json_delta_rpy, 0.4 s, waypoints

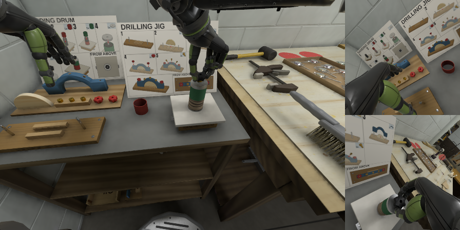R 474 -29 130, 0 -1 -100, 67 -75 0, 27, tips 15 25 124, 24 68 125, 7 66 125, -10 40 60, -21 40 55. L 381 330 169, 0 0 -100, -96 -29 0, 96, tips 15 12 123, 21 -106 124, 4 -106 125, -13 -107 122, -28 -104 102. Base. Head 7 45. Camera 102 13 321, 71 8 -70, 12 -99 0

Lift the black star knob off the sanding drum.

{"right": {"position": {"x": 1.9, "y": -1.1, "z": -0.8}, "rotation": {"roll": 0.4, "pitch": 0.5, "yaw": 42.4}, "grip": 0.13, "thumb": {"thumb_x": 2.0, "thumb_y": 15.2, "thumb_z": -4.1}, "index": {"index_x": -1.3, "index_y": -8.6, "index_z": -2.0}, "middle": {"middle_x": -0.3, "middle_y": -6.8, "middle_z": -2.1}, "ring": {"ring_x": 0.0, "ring_y": 1.0, "ring_z": -2.9}, "little": {"little_x": -0.2, "little_y": 1.3, "little_z": -3.4}}, "left": {"position": {"x": 0.1, "y": 0.2, "z": -0.3}}, "base": {"forward": -0.1, "left": -0.1, "turn_left": 0.0}}
